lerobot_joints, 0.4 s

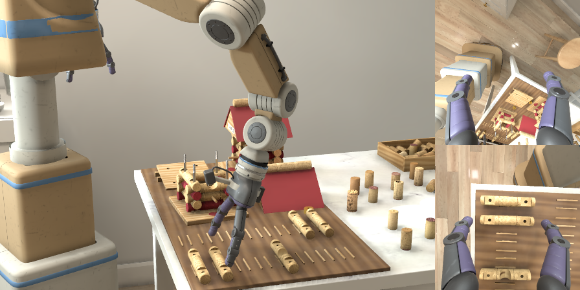R joints 60 60 -117 77 -51 11 41, 172 -469 62, -34 15 -93, 40 92 0, 126, tips 0 -72 146, 0 71 147. L joints 107 46 -123 127 -66 -3 -3, 298 300 270, 0 0 -100, 98 17 0, 126, tips 0 75 146, 0 -74 147. Torso joints 645. Base. Camera -611 -1517 658, 57 77 -29, 80 -60 -1
{"right_j1.pos": 60.0, "right_j2.pos": 60.3, "right_j3.pos": -117.2, "right_j4.pos": 77.0, "right_j5.pos": -51.1, "right_j6.pos": 10.8, "right_j7.pos": 41.0, "right_grip.pos": 100, "right_thumb_x.pos": 0.0, "right_thumb_y.pos": -71.8, "right_thumb_z.pos": 146.2, "right_index_x.pos": 0.0, "right_index_y.pos": 70.6, "right_index_z.pos": 146.5, "left_j1.pos": 107.2, "left_j2.pos": 46.2, "left_j3.pos": -123.3, "left_j4.pos": 127.5, "left_j5.pos": -66.3, "left_j6.pos": -3.1, "left_j7.pos": -2.7, "left_grip.pos": 100, "left_thumb_x.pos": 0.0, "left_thumb_y.pos": 74.6, "left_thumb_z.pos": 146.0, "left_index_x.pos": 0.0, "left_index_y.pos": -74.0, "left_index_z.pos": 146.6, "t1.pos": 644.7, "forward.pos": 0.0, "left.pos": 0.0, "turn_left.pos": 0.0}

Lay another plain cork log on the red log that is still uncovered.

{"right_j1.pos": 54.9, "right_j2.pos": 55.2, "right_j3.pos": -117.2, "right_j4.pos": 68.5, "right_j5.pos": -47.2, "right_j6.pos": 13.4, "right_j7.pos": 39.7, "right_grip.pos": 100, "right_thumb_x.pos": 0.0, "right_thumb_y.pos": -71.0, "right_thumb_z.pos": 145.9, "right_index_x.pos": 0.0, "right_index_y.pos": 70.7, "right_index_z.pos": 146.5, "left_j1.pos": 107.2, "left_j2.pos": 46.2, "left_j3.pos": -123.3, "left_j4.pos": 127.5, "left_j5.pos": -66.3, "left_j6.pos": -3.1, "left_j7.pos": -2.7, "left_grip.pos": 100, "left_thumb_x.pos": 0.0, "left_thumb_y.pos": 74.6, "left_thumb_z.pos": 146.0, "left_index_x.pos": 0.0, "left_index_y.pos": -74.0, "left_index_z.pos": 146.6, "t1.pos": 644.6, "forward.pos": 0.0, "left.pos": -0.1, "turn_left.pos": 0.0}
